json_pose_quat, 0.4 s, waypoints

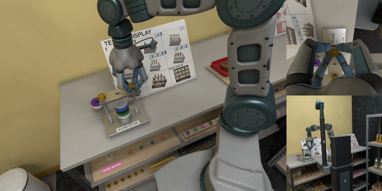R 419 199 182, 0 0 -100, -80 60 0, 23, tips 0 -22 156, 20 0 156, 0 21 156, -22 0 157. Base. Camera -35 208 553, 72 -7 -69, -20 -97 -11
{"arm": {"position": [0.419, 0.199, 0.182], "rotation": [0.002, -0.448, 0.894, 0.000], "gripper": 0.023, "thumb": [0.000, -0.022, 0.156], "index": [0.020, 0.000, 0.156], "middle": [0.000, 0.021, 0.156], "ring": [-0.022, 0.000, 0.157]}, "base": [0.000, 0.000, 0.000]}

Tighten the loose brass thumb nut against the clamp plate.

{"arm": {"position": [0.420, 0.198, 0.183], "rotation": [0.002, -0.007, 1.000, -0.001], "gripper": 0.009, "thumb": [0.000, -0.018, 0.154], "index": [0.013, 0.000, 0.153], "middle": [0.000, 0.014, 0.153], "ring": [-0.013, 0.000, 0.152]}}
